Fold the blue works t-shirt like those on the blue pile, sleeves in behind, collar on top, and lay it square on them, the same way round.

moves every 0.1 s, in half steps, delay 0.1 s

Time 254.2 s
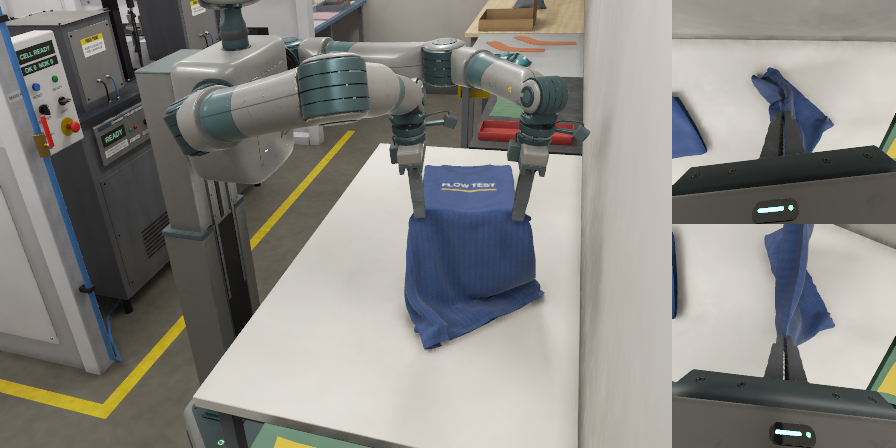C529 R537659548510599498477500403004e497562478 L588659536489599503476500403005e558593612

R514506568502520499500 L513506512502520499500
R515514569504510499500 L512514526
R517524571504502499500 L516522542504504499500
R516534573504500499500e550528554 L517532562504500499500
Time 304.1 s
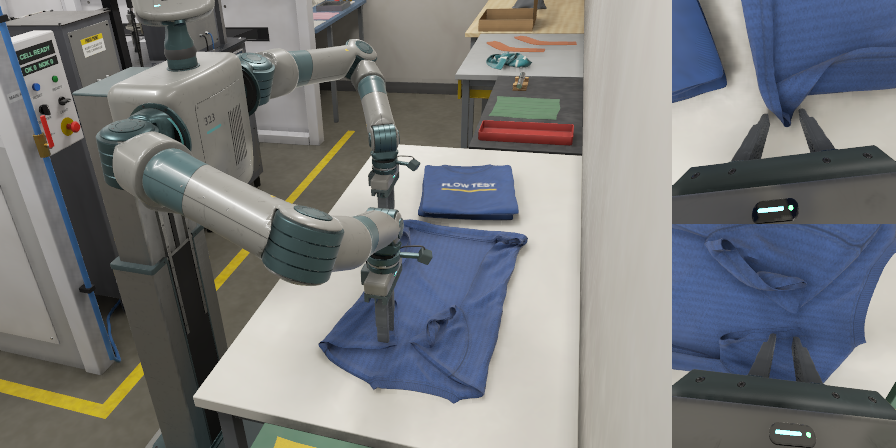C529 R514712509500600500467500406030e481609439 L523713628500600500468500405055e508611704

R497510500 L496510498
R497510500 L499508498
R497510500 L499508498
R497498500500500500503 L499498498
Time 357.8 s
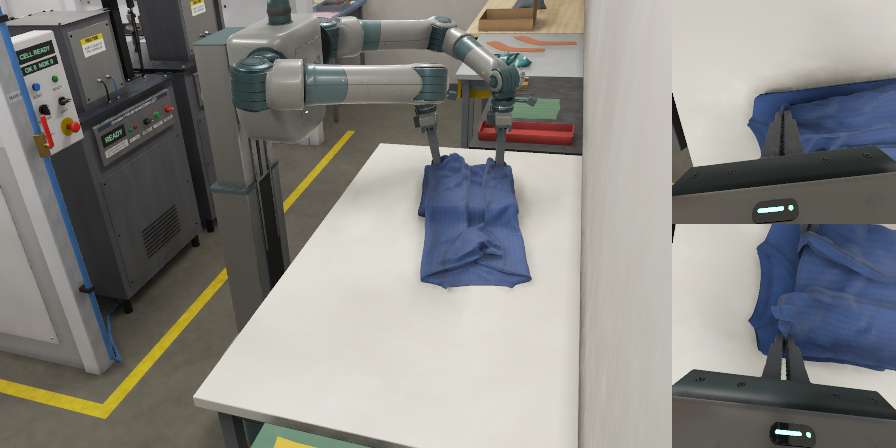C529 R570699706518598496484499401007e549610627 L617698695500600500484500401003e578610768

R498498501
L497498500
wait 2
R497502505504498499500 L500504503504500499500
R496508511510498499500 L500510506507500499500
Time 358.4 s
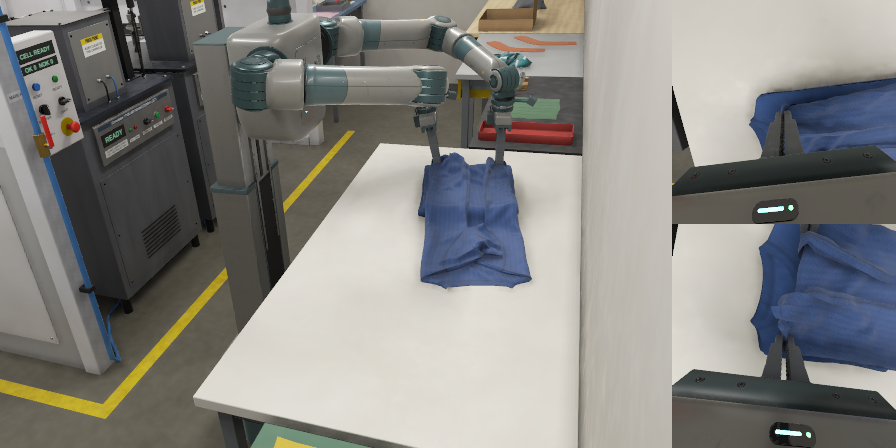C529 R570699706518598496484499401007e549611627 L617698696500600500484500401003e578610768

R495512515513498497500 L499516508510500499500
R495510515513500497510 L501514510511500498515
R496506517513500497500 L501508513511500498500
R499500517511500498517 L502500517511500498519
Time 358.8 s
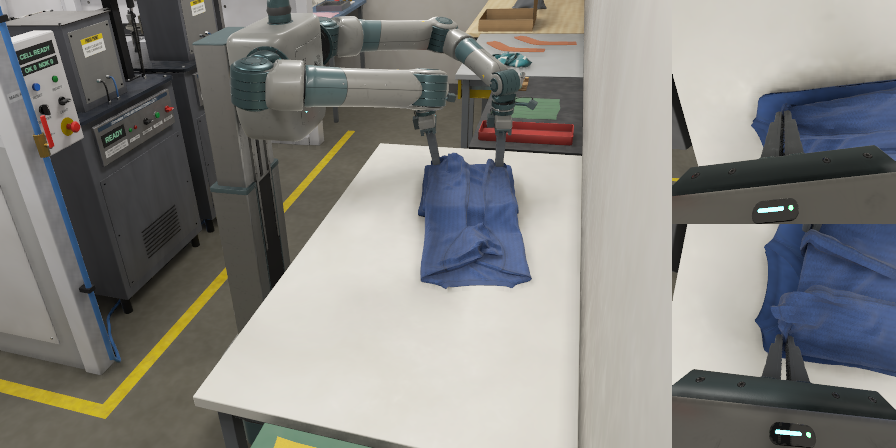C529 R569701709520598503485506401017e549613625 L617701697501600506484506401018e579611765

R502494517511500498500 L501494520511500498500
R500490516511500498500 L502492517511500498500
R499490511 L499492511
R498490507504500499503 L498490504504500499503
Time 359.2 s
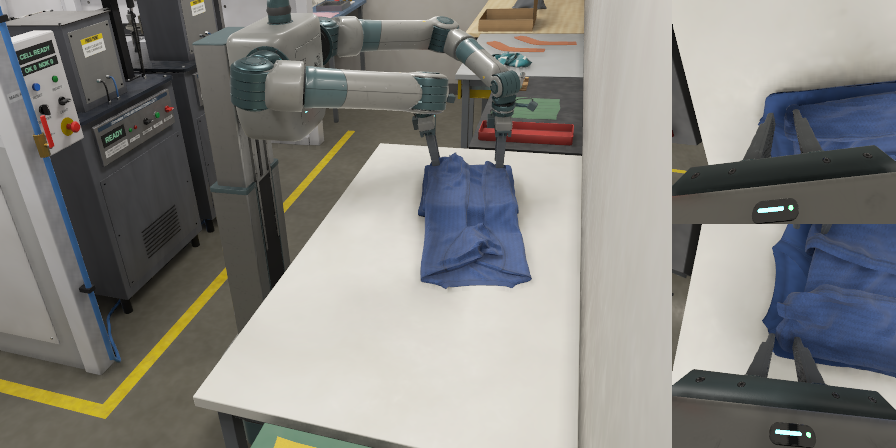C529 R570700712521597510485513402034e549614623 L618701700502599513484513402034e580610765

R497480500503500500500 L497480500504500499500
R496466495506500500505 L500464497506500498505
R495448491507500499500 L500446494509500498500e510470484
R494438490509500498503 L499436493509500498503e510464484
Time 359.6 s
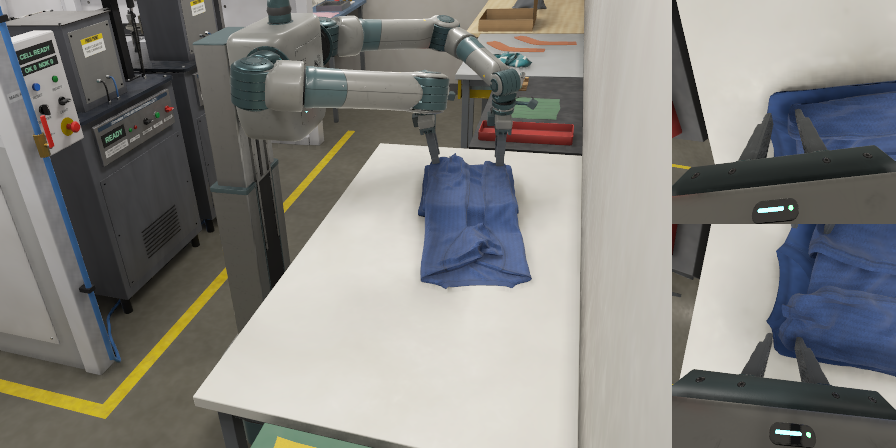C529 R570695712521597513485516403042e550612620 L618696701503599516485516403042e580607763

R493436492509500498500 L499436493507500499500
R493446492507500499500 L499446496507500499500
R495464497 L499464498
hold
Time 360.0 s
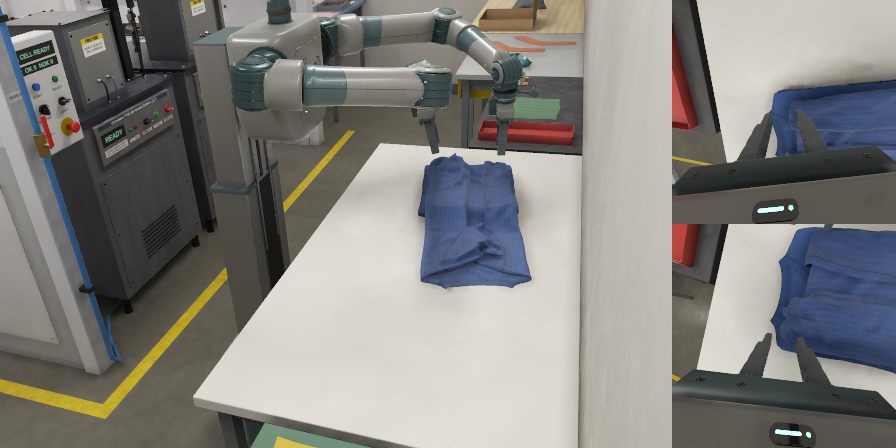C529 R569686711522596517485521403045e551607616 L619687700503598520485520403045e581602762

hold
hold
hold
hold
